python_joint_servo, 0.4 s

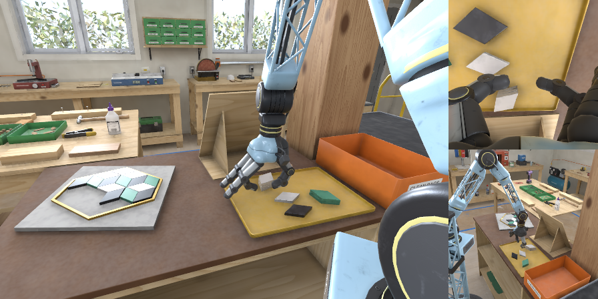R joints 50 29 -4 125 6 26 -99, 372 -415 929, 2 0 -100, 76 65 1, 46, tips 0 -36 158, 30 125 157, 0 33 161, -30 122 159. Torso joints 544. Base. Camera 197 210 1329, 41 -82 -39, -89 -45 1
arm.servo_j([0.875, 0.500, -0.067, 2.190, 0.105, 0.447, -1.736])
arm.gripper.move(0.046)
arm.move_thumb(0.000, -0.036, 0.158)
arm.move_index(0.030, 0.125, 0.157)
arm.move_middle(0.000, 0.033, 0.161)
arm.move_ring(-0.030, 0.122, 0.159)
torso.move(0.544)
base.move(0.000, 0.000, 0.000)

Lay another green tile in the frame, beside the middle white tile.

arm.servo_j([1.117, 0.494, -0.041, 2.200, 0.054, 0.443, -1.954])
arm.move_thumb(0.000, -0.035, 0.158)
arm.move_middle(0.000, 0.033, 0.160)
arm.move_ring(-0.030, 0.125, 0.157)
